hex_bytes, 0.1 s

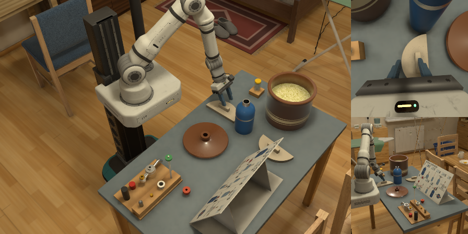R 173 1409 1377, 29 91 -30, -68 -3 -74, 46. Base. Camera 1467, -5 74 67, 100 6 0

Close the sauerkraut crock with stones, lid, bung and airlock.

7F88367B38197F380B949800800800
